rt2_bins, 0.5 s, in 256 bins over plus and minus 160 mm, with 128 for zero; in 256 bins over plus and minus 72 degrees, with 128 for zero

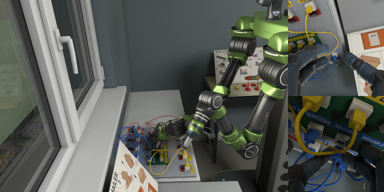R 648 149 63, 52 -7 -85, -35 89 -29, 14, tips 0 -12 145, 12 23 146, -12 15 145. L 495 344 206, 40 -11 -91, 36 93 5, 23, tips 0 20 145, 12 -19 146, -12 -19 147. Base. Camera 594 1196 877, 6 -90 -44, -100 -3 -8

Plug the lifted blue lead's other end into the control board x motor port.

0 129 129 127 128 127 129 255 128 128 128 128 128 128 128 128 128 128 128 128 128 128 128 209 128 128 128 128 128 128 128 128 128 128 128 128
